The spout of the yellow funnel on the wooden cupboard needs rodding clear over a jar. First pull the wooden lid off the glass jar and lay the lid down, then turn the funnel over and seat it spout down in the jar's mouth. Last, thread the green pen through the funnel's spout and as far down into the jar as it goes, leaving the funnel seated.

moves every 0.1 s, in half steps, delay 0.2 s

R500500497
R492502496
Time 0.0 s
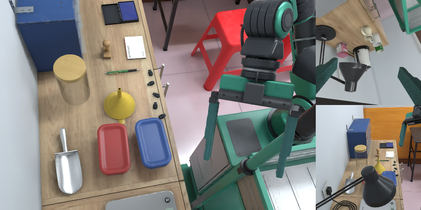C562 R559640289495560420589467469128e613624424

R482502494
R462504493502502499500
R441508492504504499492
R418512490506506498500
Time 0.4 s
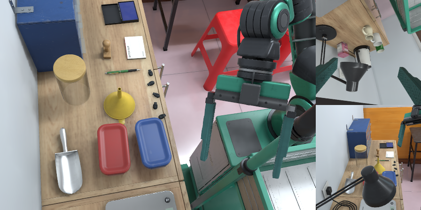C562 R556640289495560420589467469128e612624423

R404514489506506498500
R394518490506508498500
R394518490506508498500
R394518493506510498500
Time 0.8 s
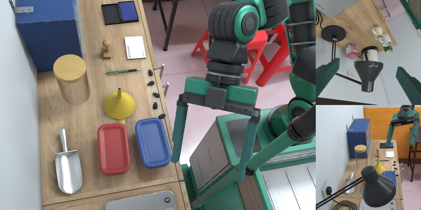C562 R538643288493563423587467465120e607621415

R392520497506510498500
R395522503507510499500
R397526509509512498500
R405528518510514497500
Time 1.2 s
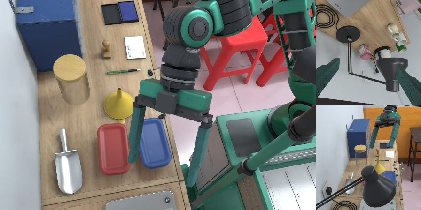C562 R516647287490567426584466458120e597619403

R411534534512516495500
R429538552513520497500
R444542571515522496500
R463542584516524497500
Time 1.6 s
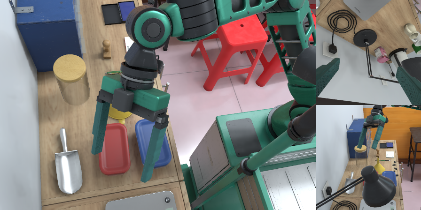C562 R496654293486572433578467448120e590619391

R478542592516524497500
R486540598515524496500
R482538599515526496500
R472538594516526497500
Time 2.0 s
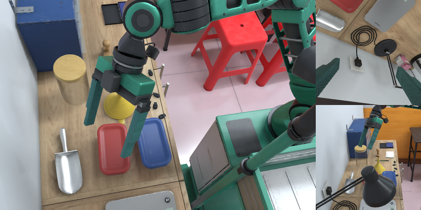C562 R490663312478579444567471432120e593617391

R463538592516526497500
R453536590516526497500
R445534583516528497500
R439538583516528500500
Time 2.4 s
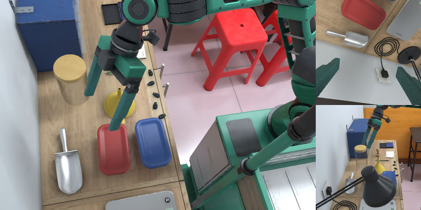C562 R483671333470585457552477418120e598615393

R439538580514528501500
R442540583514528501500
R446540585514528501500
R454542591515530503500
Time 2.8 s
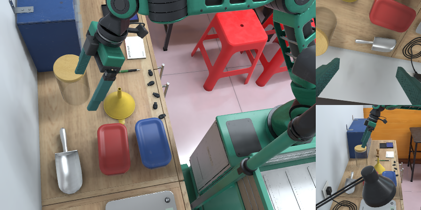C562 R471679351464589472534485407120e593616389

R463542592514530504500
R470540586512526505500
R478538579511524504500
R485528560508520504500
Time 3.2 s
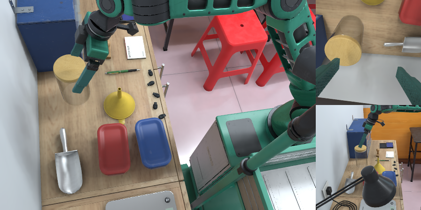C562 R462688371458590489514494401120e588619387

R491518539505512503500
R497508521504506502500
hold
hold
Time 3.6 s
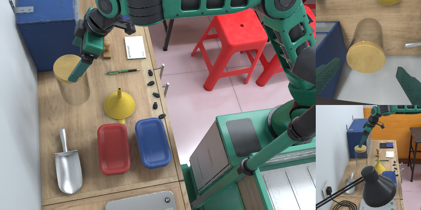C562 R459694383456590498502499400120e587621389

hold
hold
hold
hold
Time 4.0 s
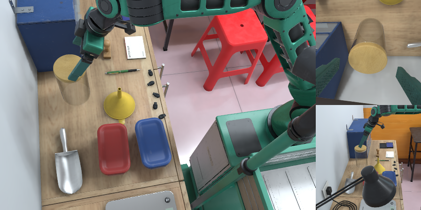C562 R459694383456590499502500400120e587621389

R499498496
hold
hold
R500500497
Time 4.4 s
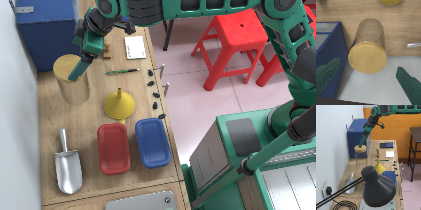C562 R459694383456590499502500400120e587621389

R497506497
R493514498
R489528499
R484536500
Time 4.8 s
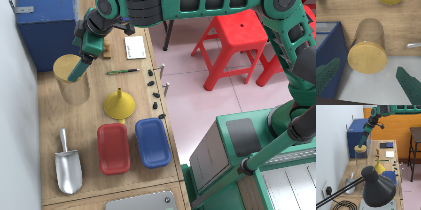C562 R458695383456590499502500400120e586621389

R482540500500502500500
R482538500
R487526498
R493514498
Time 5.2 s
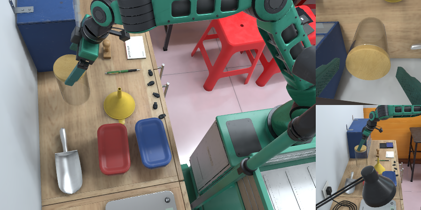C562 R455703383456590499501500400120e583625390

hold
hold
hold
R500498497
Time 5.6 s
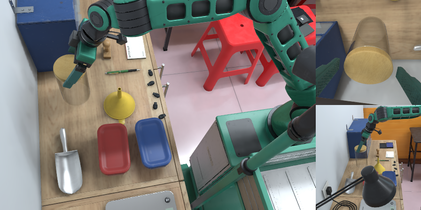C562 R453706383456590499501500400120e581627391

R500498497500500500460
R500498497500500500460
R500500497500500500460
hold
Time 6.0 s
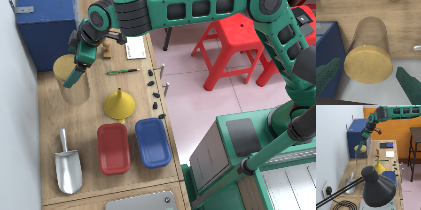C562 R453706383456590499501500400120e581627391

R500498497500500500460
R500498497500500500490
R500498497500500500490
R500496497500500500490
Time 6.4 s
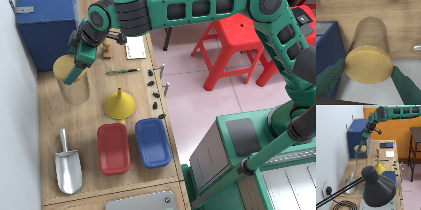C562 R453706383456590499501500400097e581627391

R500492497
R500484497
R500480497
R502474499
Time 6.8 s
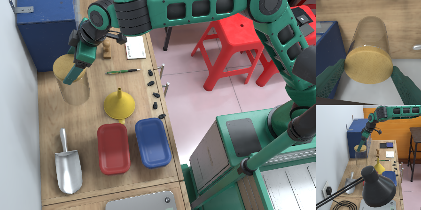C562 R453705383456590499501500400097e581627390

R503472497
R500476497
R500484497
R500490497
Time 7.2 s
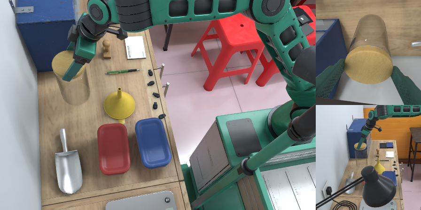C562 R454700383456590499501500400097e581626389

hold
hold
hold
R500496487
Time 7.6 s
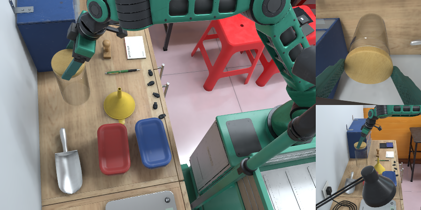C562 R454698383456590499501500400097e581625388

R498492473
R500488450503500500500
R503488432
R507496410
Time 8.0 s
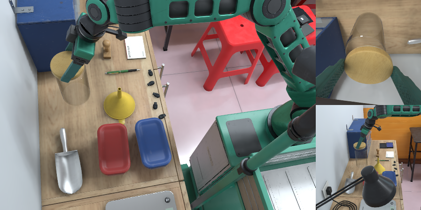C562 R453697380456590499501500400097e581625386

R510508400500502500500
R508528404
R503546411
R502564428
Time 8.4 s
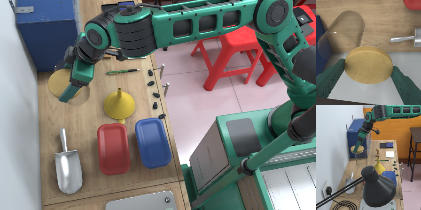C562 R455698361455590501500501400097e580624379

R503576448500502500500
R512588477
R520594496
R529594515
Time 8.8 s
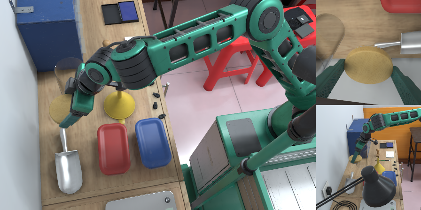C562 R455712348456590501499501400097e575627375

R532592520
R531584521
R521574516
R512556508
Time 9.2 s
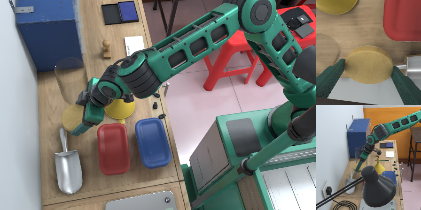C562 R461733351455590501499501400097e574631384

R507540502
R503524500500502500500
R502512499500502500517
hold
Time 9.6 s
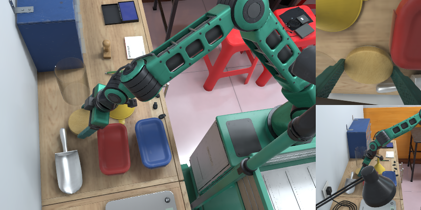C562 R464744353456590501499501400097e572635389

hold
R499502498
hold
hold
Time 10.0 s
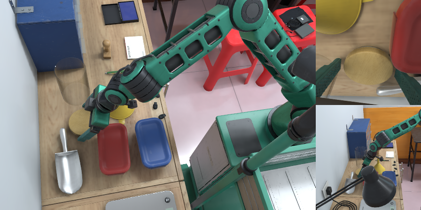C562 R464745353456590501498500400114e572636389

hold
R502490499
R503478497
R506456495500496503500
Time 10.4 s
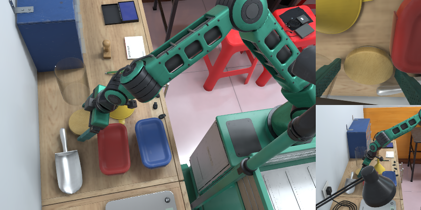C562 R463745353456590501498500400114e572636389

R512438492498492504500
R525424495495484510500
R534420500492478512500
R547424515492474515500
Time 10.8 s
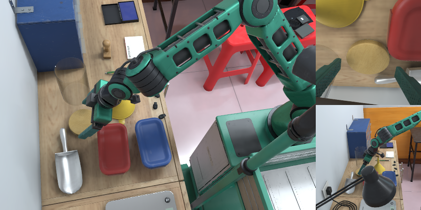C562 R465735352453588499502499400114e576631390

R555432527491472518460
R563444544493472519460
R567450554493472519460
R569454560493474519460
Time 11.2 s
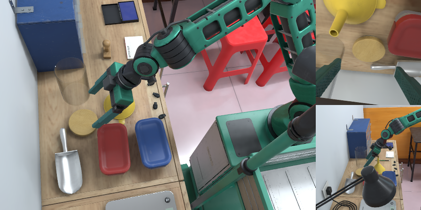C562 R475720357445582484521496402114e595620401

R573460561494476518465
R569480554494476518500
R559506547493476519500
R545528535493478519500
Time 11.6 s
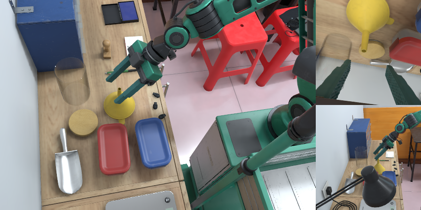C562 R490711369438573471539497408074e619613413

R531544521494482518500
R516542510498488513500
R505530503498492507500
R502514499
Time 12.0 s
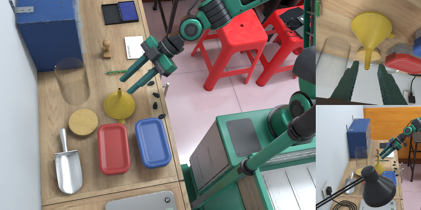C562 R499718376434563459552499415040e631619427

hold
hold
hold
hold
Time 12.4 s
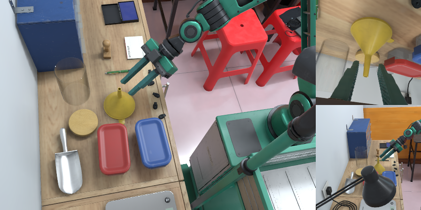C562 R499721376434561457554500416040e630623432

R496504495
R491508492
R481514487
R476520484
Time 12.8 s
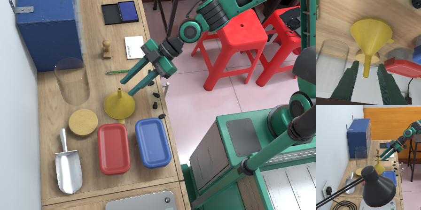C562 R499722376434561457554500416040e630624432

R475522482
R477520483
R484514487
R492506494
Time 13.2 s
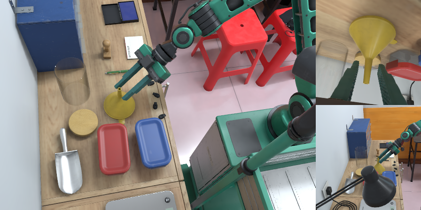C562 R494726373434561457554500416040e623627433

R498500494
hold
hold
hold
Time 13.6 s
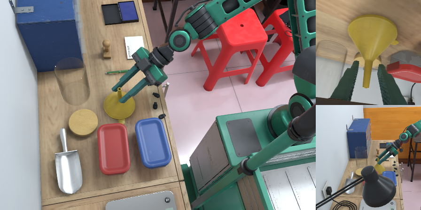C562 R492727372434561457554500416040e620629433

hold
R499498498500500500474
hold
hold
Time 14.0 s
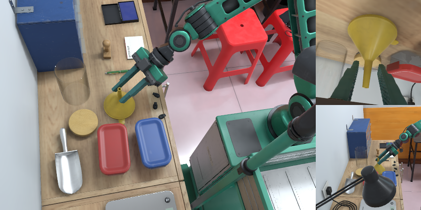C562 R492727372434561457554500416040e620629433

hold
hold
hold
hold
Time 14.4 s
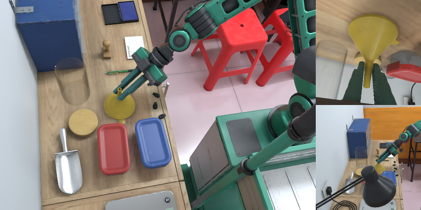C562 R492727372434561457554500416018e620629433

R502492499
R502484499501498502500
R502474496507496505500
R502468496511494507500
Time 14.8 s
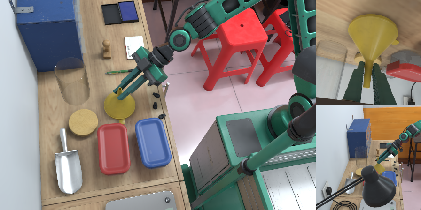C562 R492726372434561457554500416018e620629433

R505464496516492510500
R504464499523488515500
R505468496527486516500
R503472497530484517500
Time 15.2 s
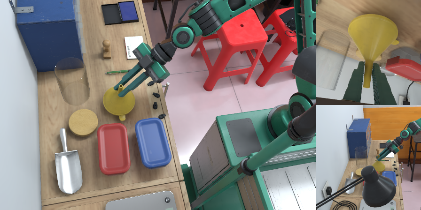C562 R493720372432561459558511420018e623624429

R503476497530484517500
R503480497530484517500
R505482496530484517500
R503486497531486515500
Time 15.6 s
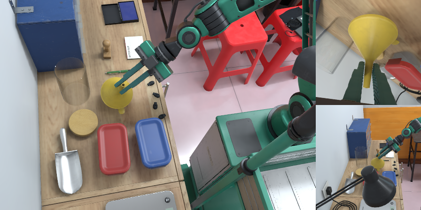C562 R493715372429561465564535432018e626617422

R505490496530486514500
R503494497530484514500
R504498499533484514500
R503500497533484514500
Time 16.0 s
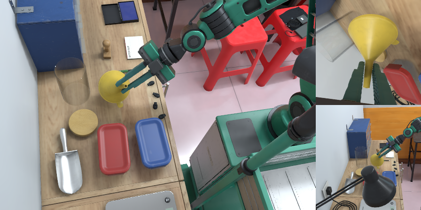C562 R494712372426560470566556449018e628612415

R503504497532486513500
R504508499533486511500
R505510496533486511500e491508511
R505512496533484511500
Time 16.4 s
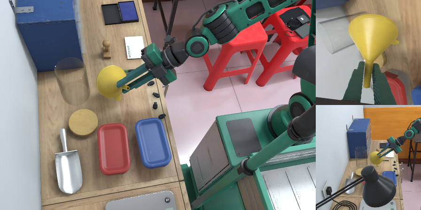C562 R495713372423559476564572472018e628609410

R503512497532486510500
R503514495533486508500
R503516497535486510500
R504516499535484510500
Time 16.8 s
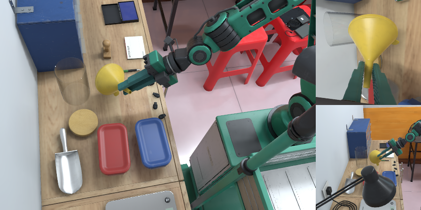C562 R495716371421559481560580498018e626608408

R505516496533486508500
R503516497535486507500
R503518497535486507500
R503520497535486507500
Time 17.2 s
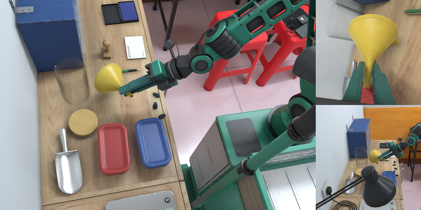C562 R496720371419557487553581524018e623608405

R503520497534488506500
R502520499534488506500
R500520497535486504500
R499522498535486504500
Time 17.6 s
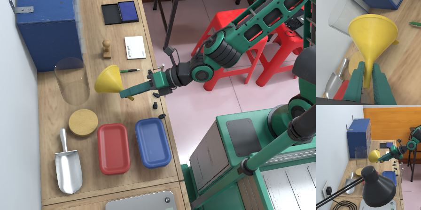C562 R497724371417556493546574549018e619608403

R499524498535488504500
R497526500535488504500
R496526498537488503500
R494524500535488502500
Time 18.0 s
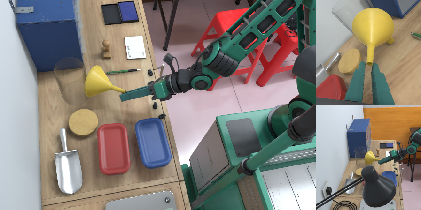C562 R496729372416554499537560571014e612610402

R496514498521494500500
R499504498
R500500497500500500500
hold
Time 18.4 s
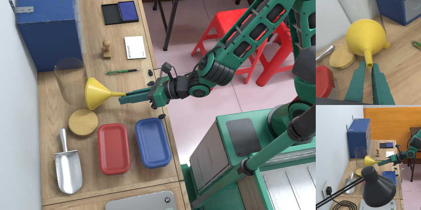C562 R495733372415553503531545584014e605613400

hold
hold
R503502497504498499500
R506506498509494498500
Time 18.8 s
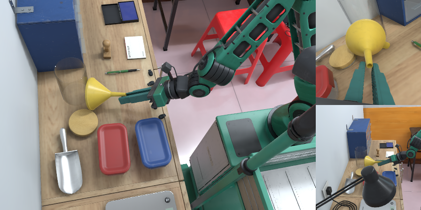C562 R495733372415553503531545584014e605613401

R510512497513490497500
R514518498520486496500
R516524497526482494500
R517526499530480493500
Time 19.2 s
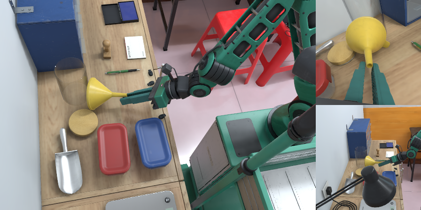C562 R497735373416554503527538588014e605614401

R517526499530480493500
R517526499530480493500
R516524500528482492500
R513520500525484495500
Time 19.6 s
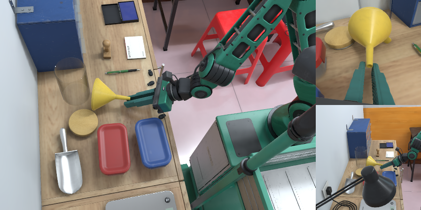C562 R500740373418557503515517597014e604615402

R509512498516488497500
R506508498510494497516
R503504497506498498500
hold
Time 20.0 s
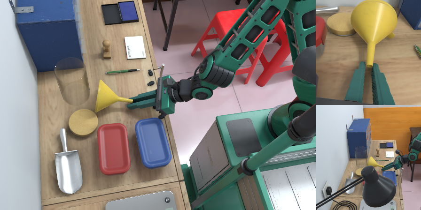C562 R503744373420559503505502600014e602616402

hold
hold
hold
hold
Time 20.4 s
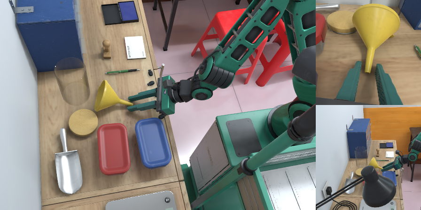C562 R503745373420560504504500600030e602616402

hold
R505492496
R507482496
R509468495500498497500
